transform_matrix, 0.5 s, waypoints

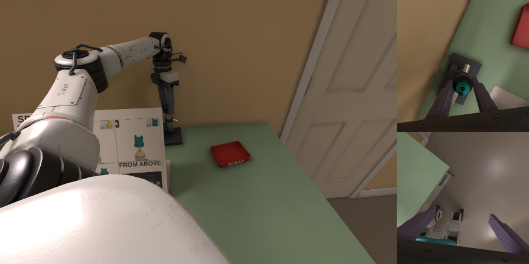R 410 -160 340, 0 0 -100, 0 -100 0, 128. L 393 691 155, 0 0 -100, 10 -99 0, 44. Base. Head 55 36. Camera 120 72 517, 46 66 -59, 82 -57 0
right matrix: 1.000 -0.001 0.001 0.410 -0.001 -1.000 0.001 -0.160 0.001 -0.001 -1.000 0.340; gripper: 0.128
left matrix: 0.995 0.102 0.001 0.393 0.102 -0.995 0.000 0.691 0.001 0.000 -1.000 0.155; gripper: 0.044
base: 0.000 0.000 0.000
head: 0.961 0.629

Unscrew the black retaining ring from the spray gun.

left matrix: 0.953 0.304 0.001 0.394 0.304 -0.953 0.001 0.690 0.002 -0.001 -1.000 0.155; gripper: 0.059
head: 0.959 0.629
